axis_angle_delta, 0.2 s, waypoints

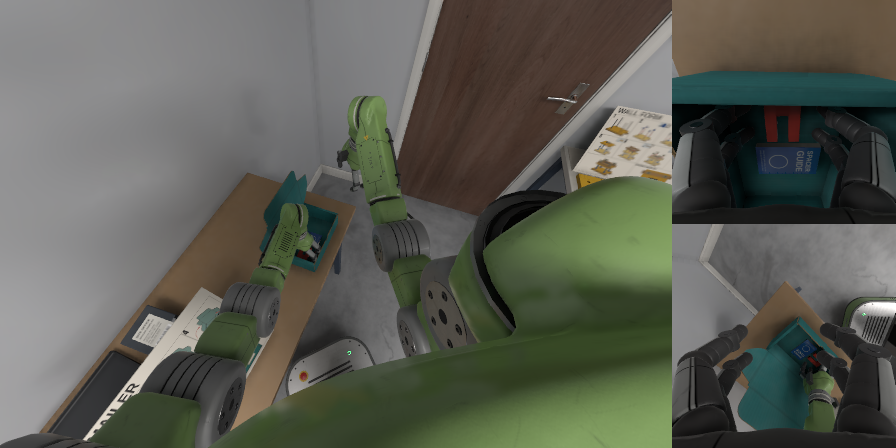R 581 -301 285, 21 0 -98, -98 0 -21, 80, tips 19 -48 147, 18 48 146, -18 48 146, -18 -48 146. L 510 -74 18, 0 0 -100, 72 70 1, 73, tips 18 44 147, 18 -45 147, -18 -44 147, -18 43 147. Base. Camera 97 -30 867, 48 -21 -85, -41 -91 0

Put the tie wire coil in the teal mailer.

right position: 0.0 0.0 0.0; gripper: 8.0; thumb: 0.0 0.1 0.0; index: 0.0 -0.1 0.0; middle: 0.0 0.0 0.0; ring: 0.0 0.0 0.0
left position: 0.0 0.0 0.0; gripper: 7.6; thumb: 0.0 0.2 0.0; index: 0.0 -0.1 0.0; middle: 0.0 -0.2 0.0; ring: 0.0 0.2 0.0
base: 0.0 0.0 0.0
